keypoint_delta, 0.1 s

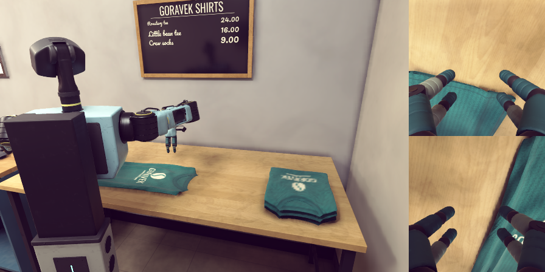R -209 564 1394, 0 100 5, 3 5 -100, 60, tips 18 -38 131, 19 38 131, -19 38 131, -19 -38 131. L -803 564 1358, 0 100 4, -4 -4 100, 60, tips 19 39 131, 19 -38 131, -19 -38 131, -19 38 131. Base. Camera 668, -1 34 94, 100 3 0

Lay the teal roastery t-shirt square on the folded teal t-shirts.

R499500500502499505500500496t500497500i500503500m500503500r500497500 L502500499499499505501500496t500503500i500497500m500497500r500503500 B500500500
